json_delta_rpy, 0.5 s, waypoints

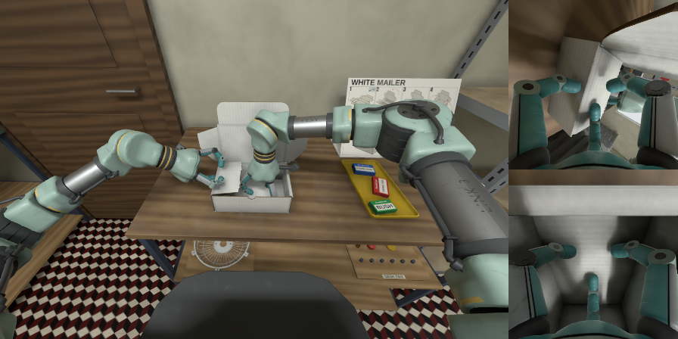R 512 -21 8, 0 1 -100, -86 51 1, 56, tips 0 -35 137, 32 18 137, -32 18 137. L 523 110 79, 29 -72 -62, 71 -27 65, 40, tips 0 29 132, 24 -14 132, -25 -11 131. Base. Head 1 42. Camera 105 1 474, 75 1 -66, 1 -100 0

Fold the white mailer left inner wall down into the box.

{"right": {"position": {"x": -0.3, "y": -0.3, "z": -17.4}, "rotation": {"roll": -0.3, "pitch": 0.0, "yaw": 0.1}, "grip": 0.46, "thumb": {"thumb_x": 0.0, "thumb_y": -0.8, "thumb_z": 1.0}, "index": {"index_x": 0.1, "index_y": 0.0, "index_z": 3.9}, "middle": {"middle_x": -10.0, "middle_y": 6.0, "middle_z": 4.0}}, "left": {"position": {"x": -0.8, "y": 5.9, "z": -8.1}, "rotation": {"roll": -13.8, "pitch": -0.8, "yaw": -6.9}, "grip": 0.33, "thumb": {"thumb_x": 0.0, "thumb_y": 1.2, "thumb_z": 0.4}, "index": {"index_x": 1.2, "index_y": -0.9, "index_z": 0.3}, "middle": {"middle_x": -1.7, "middle_y": -8.6, "middle_z": 2.8}}, "base": {"forward": 0.0, "left": 0.1, "turn_left": 0.0}}
